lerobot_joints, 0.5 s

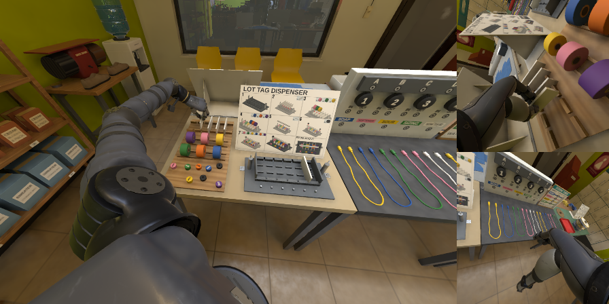R joints 110 55 -72 103 -99 95 -133, 532 -256 365, 0 0 -100, 100 0 0, 96, tips 15 -12 123, 21 106 124, 4 106 125, -13 107 122, -28 104 102. L joints 48 77 -44 49 118 -67 -98, 503 677 76, 27 22 -94, -63 77 0, 0, tips 14 -40 124, 21 -54 125, 6 -54 125, -10 -41 59, -20 -38 54. Torso joints 628. Base. Head 46 45. Camera 107 59 541, 49 50 -71, 72 -70 0
{"right_j1.pos": 109.6, "right_j2.pos": 54.6, "right_j3.pos": -72.5, "right_j4.pos": 103.3, "right_j5.pos": -99.0, "right_j6.pos": 95.4, "right_j7.pos": -133.2, "right_grip.pos": 100, "right_thumb_x.pos": 15.0, "right_thumb_y.pos": -12.0, "right_thumb_z.pos": 123.1, "right_index_x.pos": 21.1, "right_index_y.pos": 105.7, "right_index_z.pos": 124.2, "right_middle_x.pos": 3.9, "right_middle_y.pos": 106.3, "right_middle_z.pos": 125.3, "right_ring_x.pos": -12.5, "right_ring_y.pos": 106.7, "right_ring_z.pos": 121.6, "right_little_x.pos": -28.1, "right_little_y.pos": 104.4, "right_little_z.pos": 102.2, "left_j1.pos": 47.9, "left_j2.pos": 77.3, "left_j3.pos": -44.4, "left_j4.pos": 48.8, "left_j5.pos": 118.1, "left_j6.pos": -67.5, "left_j7.pos": -97.7, "left_grip.pos": 0, "left_thumb_x.pos": 14.2, "left_thumb_y.pos": -39.6, "left_thumb_z.pos": 123.9, "left_index_x.pos": 21.2, "left_index_y.pos": -54.4, "left_index_z.pos": 125.3, "left_middle_x.pos": 5.5, "left_middle_y.pos": -53.8, "left_middle_z.pos": 125.2, "left_ring_x.pos": -9.8, "left_ring_y.pos": -40.6, "left_ring_z.pos": 58.6, "left_little_x.pos": -20.3, "left_little_y.pos": -38.3, "left_little_z.pos": 54.1, "t1.pos": 628.0, "forward.pos": 0.0, "left.pos": 0.0, "turn_left.pos": 0.0, "pan.pos": 45.9, "tilt.pos": 45.5}

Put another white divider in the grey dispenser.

{"right_j1.pos": 109.6, "right_j2.pos": 54.6, "right_j3.pos": -72.5, "right_j4.pos": 103.3, "right_j5.pos": -99.0, "right_j6.pos": 95.4, "right_j7.pos": -133.2, "right_grip.pos": 100, "right_thumb_x.pos": 14.9, "right_thumb_y.pos": -12.0, "right_thumb_z.pos": 123.1, "right_index_x.pos": 21.1, "right_index_y.pos": 105.6, "right_index_z.pos": 124.2, "right_middle_x.pos": 3.9, "right_middle_y.pos": 106.3, "right_middle_z.pos": 125.3, "right_ring_x.pos": -12.6, "right_ring_y.pos": 106.7, "right_ring_z.pos": 121.6, "right_little_x.pos": -28.2, "right_little_y.pos": 104.3, "right_little_z.pos": 102.2, "left_j1.pos": 45.8, "left_j2.pos": 89.9, "left_j3.pos": -43.8, "left_j4.pos": 74.1, "left_j5.pos": 119.8, "left_j6.pos": -62.2, "left_j7.pos": -80.3, "left_grip.pos": 0, "left_thumb_x.pos": 20.2, "left_thumb_y.pos": -75.5, "left_thumb_z.pos": 103.7, "left_index_x.pos": 18.9, "left_index_y.pos": -35.0, "left_index_z.pos": 116.2, "left_middle_x.pos": 4.8, "left_middle_y.pos": -34.8, "left_middle_z.pos": 114.1, "left_ring_x.pos": -10.2, "left_ring_y.pos": -41.2, "left_ring_z.pos": 58.4, "left_little_x.pos": -19.5, "left_little_y.pos": -38.2, "left_little_z.pos": 54.4, "t1.pos": 627.9, "forward.pos": 0.0, "left.pos": 0.0, "turn_left.pos": 0.0, "pan.pos": 45.8, "tilt.pos": 45.5}
